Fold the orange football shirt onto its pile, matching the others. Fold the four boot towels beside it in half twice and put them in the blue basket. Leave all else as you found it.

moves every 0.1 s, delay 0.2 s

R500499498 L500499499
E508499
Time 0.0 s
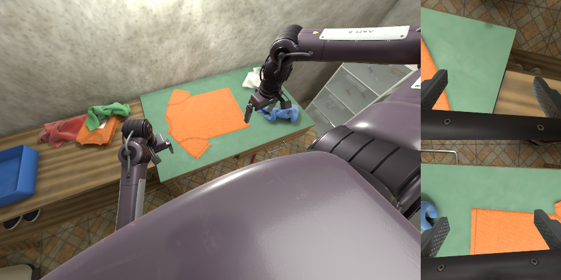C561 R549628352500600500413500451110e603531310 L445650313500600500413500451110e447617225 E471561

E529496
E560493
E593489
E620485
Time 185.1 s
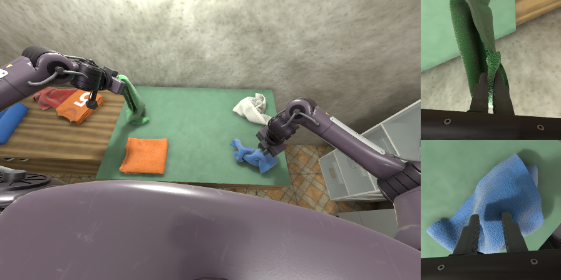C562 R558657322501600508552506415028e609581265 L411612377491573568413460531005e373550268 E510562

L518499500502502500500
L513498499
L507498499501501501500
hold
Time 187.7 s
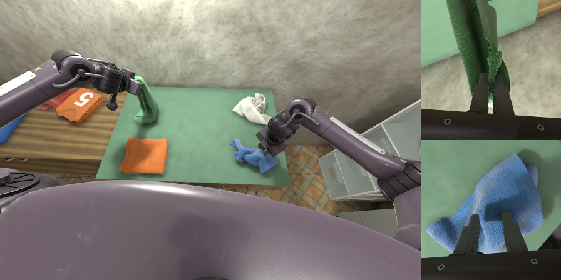C562 R558657322501600508552506415028e609581265 L423615378493574567410467527005e376557274 E510562

L511510497497492493500
L512511498497491492500
L513512497496491492500
L515512496496490491500
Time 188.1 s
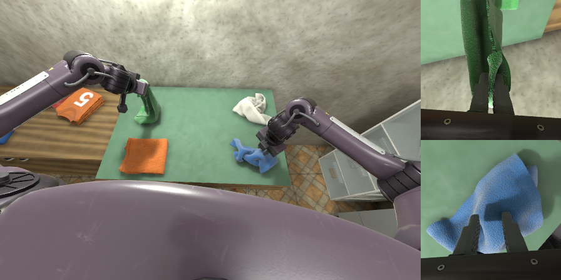C562 R558657322501600508552506415028e609581265 L427620377493578563404478517005e379562278 E510562

L516513496496490491500
L517514496496490491500e512512513
L518514496496490490500
L520515495496489490500
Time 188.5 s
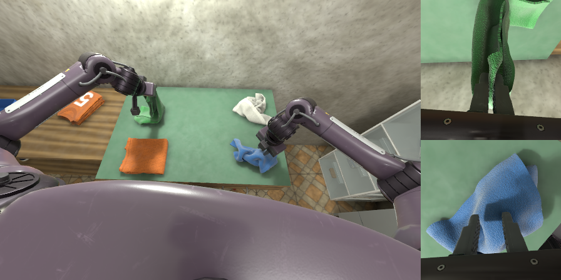C562 R558657322501600508552506415028e609581265 L434626376495582557400492503005e383567283 E510562

L521516495495489490500
L521517495495489490500
L522517495495489490500
L523518494496489490500
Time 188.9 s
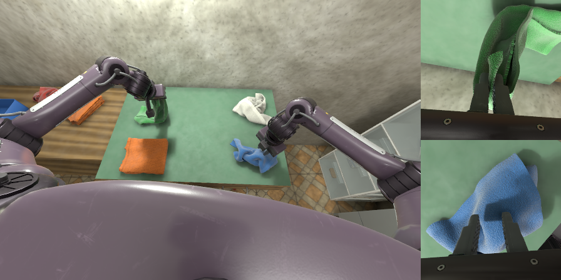C562 R558657322501600508552506415028e609581265 L443634374499587550401506487005e389574287 E510562

L523518494496489490500
L523518494496489490500
L523517495495489491500
L524518495495488492500
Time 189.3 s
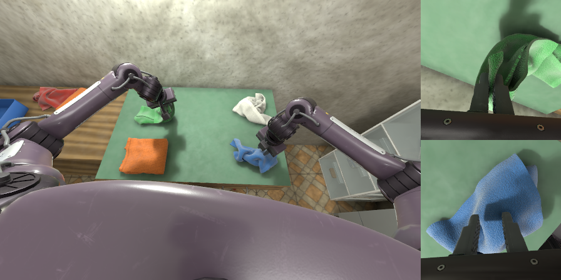C562 R558657322501600508552506415028e609581265 L453642372504590544407519470005e395580289 E510562

L524519494495488493500
L525519493495489495500
L525519493495489496500
L526519493494489497500
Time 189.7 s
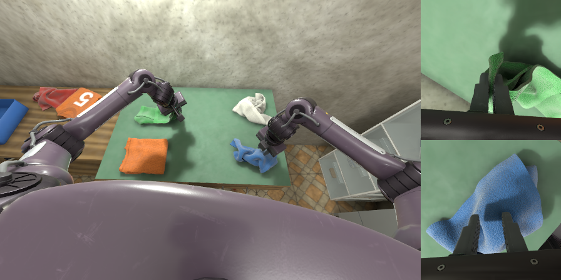C562 R558657322501600508552506415028e609581265 L465652370506593537417525451005e404587292 E510562

L526519492494490497500e527509510
L526518492495490497500
L525518492495490497500
L525518491495491497500
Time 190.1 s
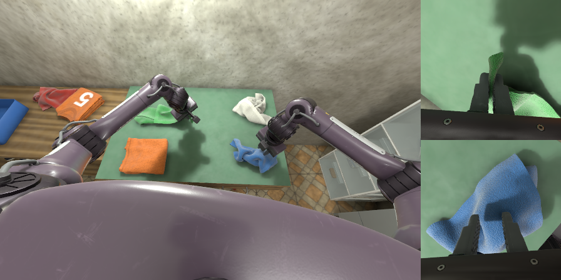C562 R558658322501600508552506415028e608581265 L475660367505595531425524438005e414592295 E510562

L524517492496491497500e526514499
L523516493496491497500e528517494
L521515493496492497500e528516493
L520514493497493498500e525512494
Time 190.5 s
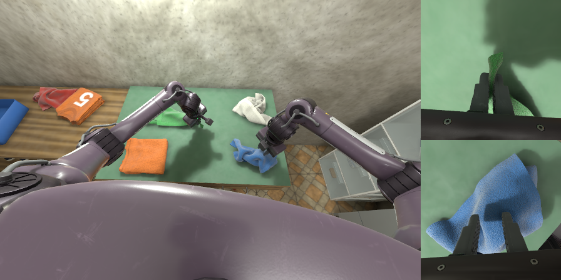C562 R558657322501600508552506415028e608581265 L486668364506597524436522427005e425598294 E510562

L518512493497494498500e522510494
L515510494498494498500e519508495
L509506497499496499500e512504497
hold
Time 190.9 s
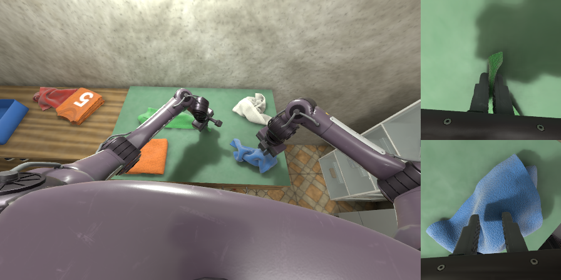C562 R558657322501600508552506415028e608581265 L494675362507598520444520420005e434603291 E510562

hold
hold
hold
L499499499
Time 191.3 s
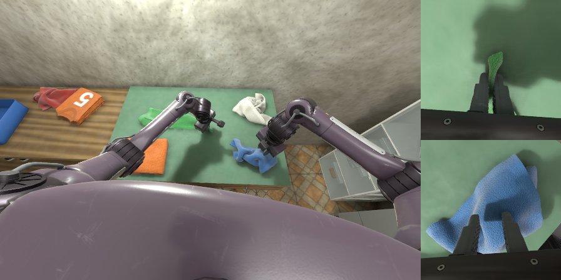C562 R558658322501600508552506415028e608581265 L494675362507598520444520420005e435604291 E510562

hold
L498499499
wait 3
R499499499500500500514 L500499499500500500514
R499499500e500496505 L500499499500500500529
R498499500500499500500e500493506
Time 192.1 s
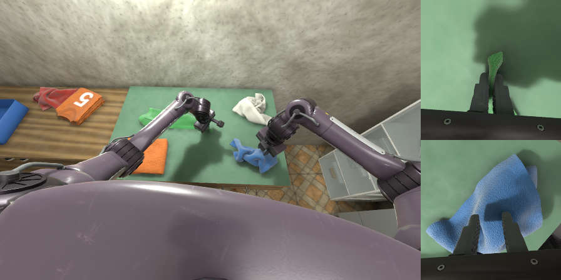C562 R557657322501600508552506415028e608581265 L494675362507598520444520420005e435603291 E510562

R498498500e500493506 L499499500500499500540
R498499500500499500500e500495505 L499499499500499500540
R499499501e499496505 L500498499500500500530
R499498501500499500500e499495506 L500491498500501500500e505501499
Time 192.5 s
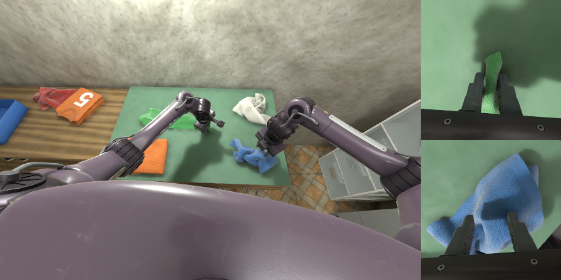C562 R557657322501600508553506415042e609578267 L494675362506598520444520419032e435603291 E510562

R498499500e499494506 L500484497500502500500e507505495
R497499500500499500500e499495506 L500479496500503500500e510506493
R497498500e498495506 L499476496500503501500e514506493
R498498501500499500500e498495506 L499476496500503501500e516506493
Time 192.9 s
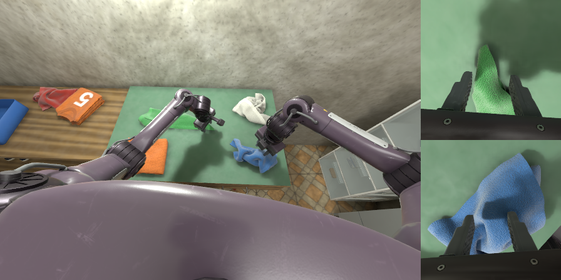C562 R556657323501600508554506416042e609576268 L494669361507598520442520421048e437606288 E510562

R498499500500498500500e498495506 L499480495500504501500e517505493
R498499501e498494506 L499485494500505501500e513504494
R497499501500499500500e498495507 L499491493501507502500e508503495
R497498501500499500500e497495507 L499494492502509503500e505503495
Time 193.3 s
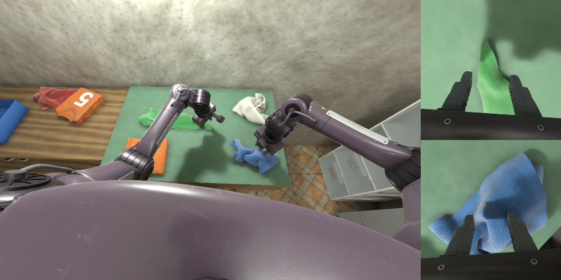C562 R556657324501600508556506417042e609574270 L494660359507598520436520426048e444609284 E510562

R497498500500498500500e498495506 L498495492502511503500e505504493
R498499500e497494506 L498495491502511503500e505504491
R498499501500499500500e497494507 L498496489502511503500e504504490
R497498501500499500500e497495507 L498495488502512503500e504505489
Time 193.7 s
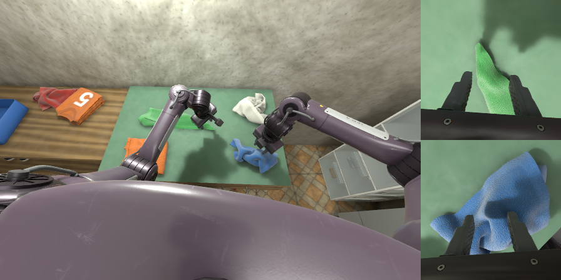C562 R555657324501600507558506418042e609571272 L493658356506598521425518436048e446611280 E510562

R497499501500498499500e496495507 L497496487502512503500e504505488
R497499501e496495507 L497497486502512503500e502505487
R497498501499499500500e497495506 L496497486502512504500e501505486
R497498501499499500500e497494506 L496497485502512504500e501505484
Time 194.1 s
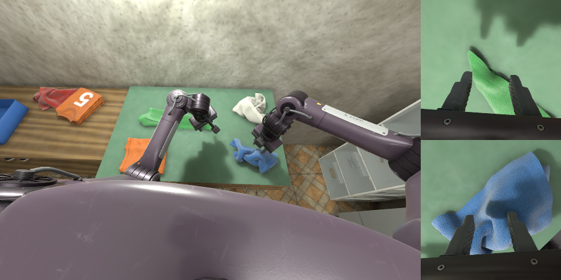C562 R554656325501600507560505420042e608568275 L493656350505597524413516454048e448614273 E510562

R498499501500498500500e497494506 L496497483502512503500e500505484
R498499501e498494505 L495497483502512503500e499505484
R497498501500499500500e497494506 L495497483502511503500e497504484
R497498501500498500500e496495506 L496498482502511503500e495504483
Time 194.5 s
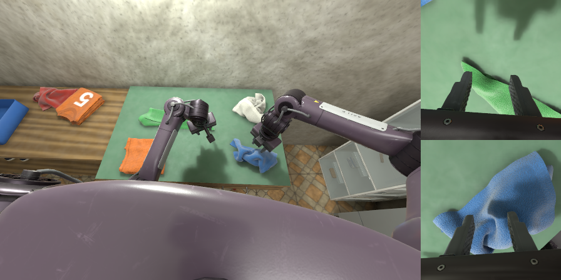C562 R553656326501600507561505421042e607566277 L491655344505597526405512471048e448616265 E510562

R497499501e496495506 L496499482502511503500e493504483
R497499501500499500500 L495499482502510503500e493503484
R497498501500499500500 L495499482502510503500e491502485
R498499501500498500500 L495499482502510503500e489501485
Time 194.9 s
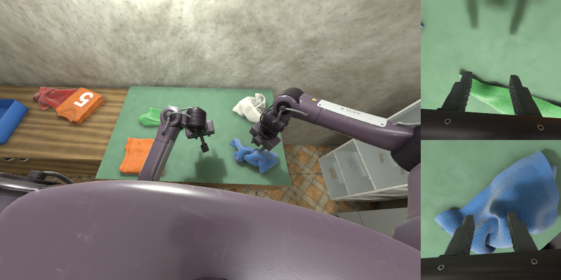C562 R552656327501600506563505422042e606563279 L489655337505596528401509485048e445618256 E510562

R498499501 L496499482501509503500e489500486
R497499501500499499500 L496499484501508502500e488499487
R497499500500499499500 L496499485501507502500e487500489
R498499500500499500500 L496500486501507502500e488500491
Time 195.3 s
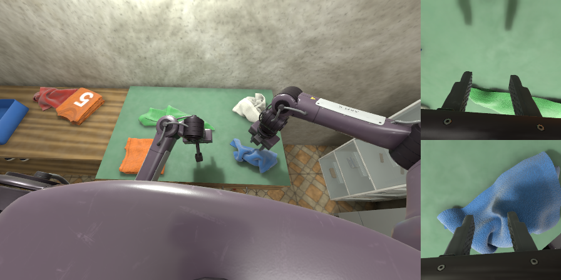C562 R551656328501600506565504424042e605564280 L487655329505595529400505501048e440618249 E510562

R498498501500499500500 L496500488501506501500e489499493
R499499501500499500500 L498499493e490499494
R499499499 Le490499495
L500500499e490499495
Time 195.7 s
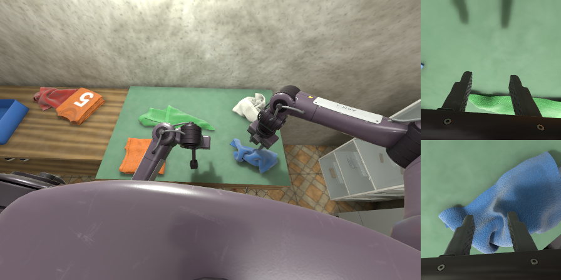C562 R550656328501600506566504425042e604563281 L487655325506595530400503508048e435618245 E510562

Le491499496
Le491499497
Le491499497
hold
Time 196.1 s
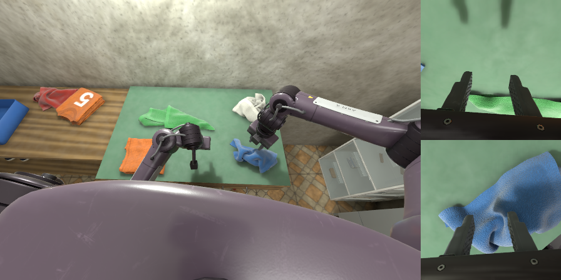C562 R550656328501600506566504425042e604563281 L487655325505595530400503508048e431617242 E510562

Le492499498
hold
Le493499500
L499499499500501501495
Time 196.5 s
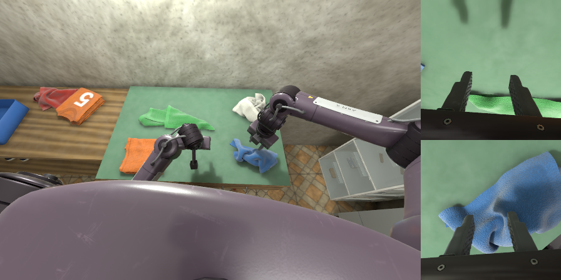C562 R550655328501600506566504425042e604563281 L487655325506595530400503508048e428616241 E510562

R499499500 L497500498500505502500
R498499501499499500500 L497500500499509502500
R497499501 L497501499498512503500
R498499501500499500500 L496501499498515504500
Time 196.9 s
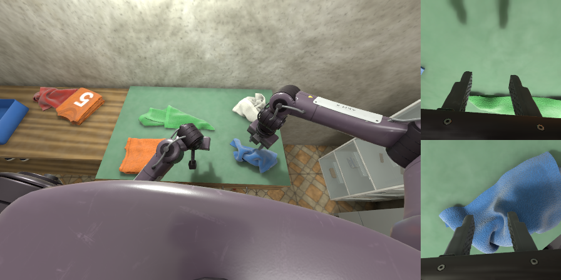C562 R550655329501600505566503425042e604563281 L486655325506596529401501515048e428616239 E510562

R498499501 L495501499498516505500
R498499500500498500500 L495501499497516505500
R498499500 L495501499497517505500
R498499501 L495500499497517505500
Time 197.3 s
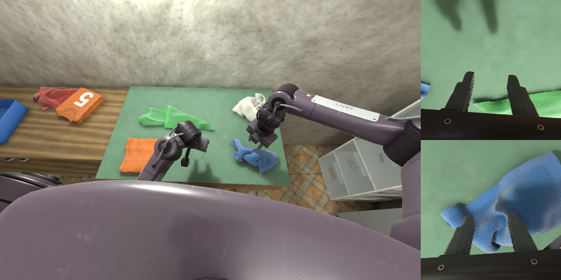C562 R549655329501600505568503426042e603563282 L484655325505597524408496538043e434617237 E510562

L495500499498516505500
R498498500500499500500 L495501499498514504500
L496501499498512503500
R499499500 L497500499499509502500
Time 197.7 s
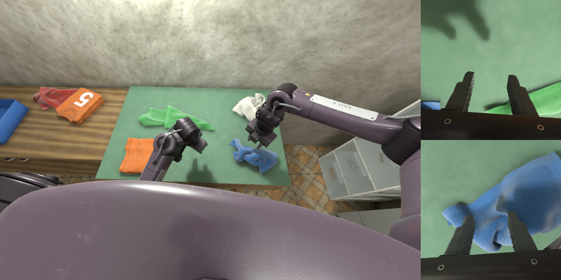C562 R548655330501600505568503427042e602563283 L482656325504598519420492560043e440618237 E510562

hold
L499499499500501501500
hold
hold
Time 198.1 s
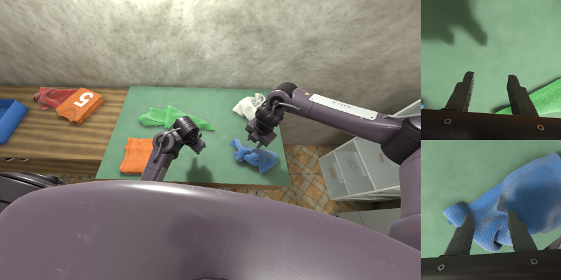C562 R548655330501600505569503427042e602563283 L482656325503598517426490566043e442618237 E510562

hold
hold
R499499499
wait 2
R499499499
B500500504
B500499513
B500498525
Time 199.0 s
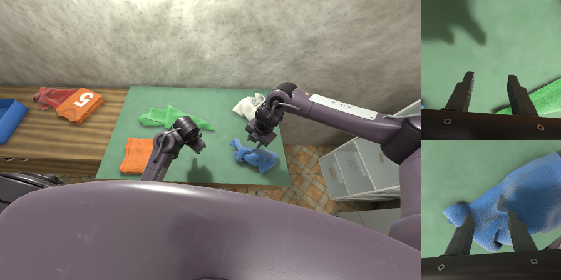C562 R548655330501600505569503427042e602563283 L481656325503598517426490566043e441618237 E510562

B500498536
B500497546
B500497554
B500496562
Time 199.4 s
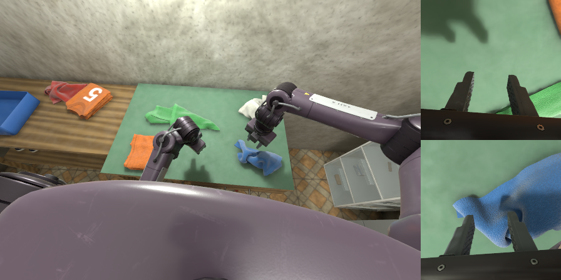C562 R548655330501600505569503427042e601563285 L481656325502598517426490566043e441618236 E510562

B500496568
B500496573
B500496576
B500495577
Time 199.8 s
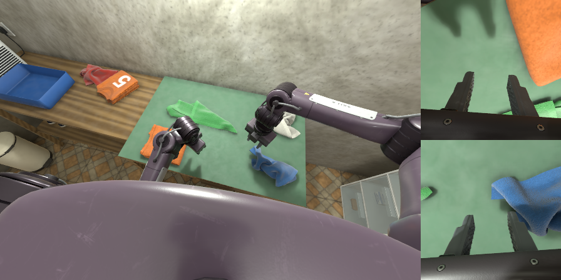C562 R548655330501600505569503427042e600563286 L481656325503598517426490566043e441618235 E510562

B500495576
B500495573
B500496569
B500496563
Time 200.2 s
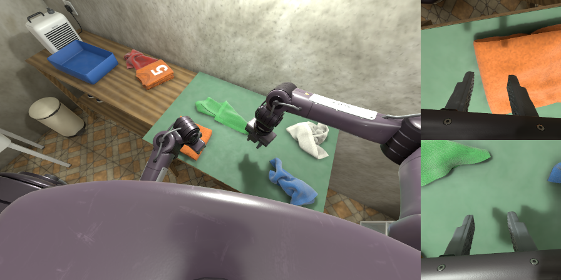C562 R548655330501600505569503427042e602563283 L482656325503598517426490566043e442618237 E510562

B500497556
B500497547
B500498537
B500498526
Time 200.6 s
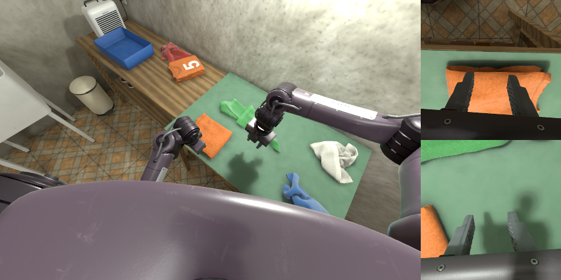C562 R548655330501600505569503427042e602563283 L482656325503598517426490566043e442618237 E510562

B500499515
hold
hold
hold
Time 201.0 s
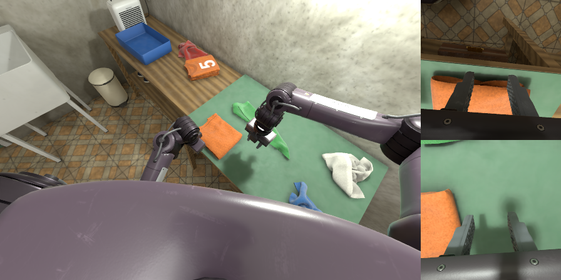C562 R548655330501600505569503427042e602563283 L482656325503598517426490566043e442618237 E510562

hold
hold
E486500
E461500
E435500
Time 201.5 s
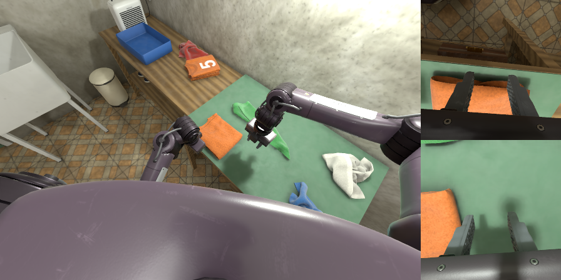C562 R548655330501600505569503428042e602563283 L481656325503598517426490566043e442618237 E510562

E425500
E439500
hold
hold
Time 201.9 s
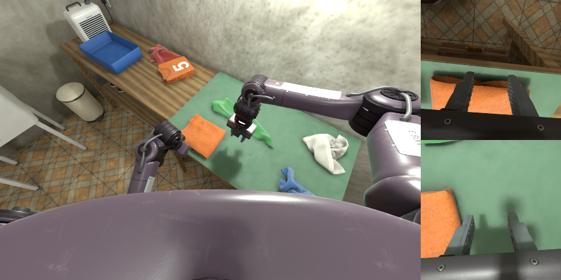C562 R522655339499600505585503447042e586563308 L459656317498598517411490545043e443618222 E495562

hold
hold
hold
hold
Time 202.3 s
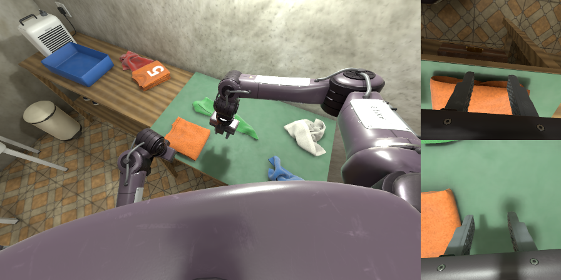C562 R512655341499600505589503455042e579563315 L452656313497598517408490537043e444618217 E490562

hold
R497501501500500501500 L505501501
R494502503 L510502502500501501500
R492503504499500502500 L513503503
R491504504499499503500 L515504504499501501500
R490505505499499503500 L517504505
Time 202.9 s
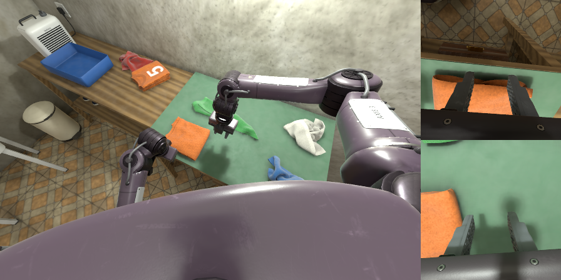C562 R511656342498600505589504455042e578564315 L454657314496598517408489538043e441618219 E490562

R489505506499500503500 L519504505500501501500
R489505506499500503500 L520504506500501502500
R488505506499499503500 L520504506500501502500
R488505506499499504500 L521504506500501501500
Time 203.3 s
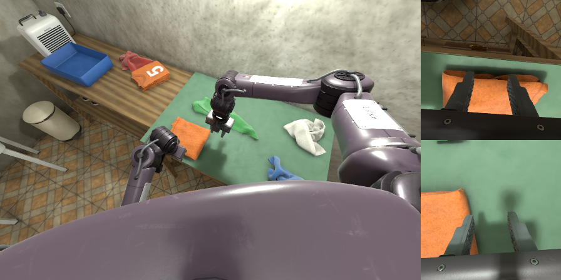C562 R506658345493600503589507456042e575566316 L462659317494598516409488539043e438618225 E490562

R488505506499500504500 L521505506499502501500
R489505506500500503500 L521504505
R489505506500499503500 L520504505500501501500
R490504505499499503500 L518504505500501501500
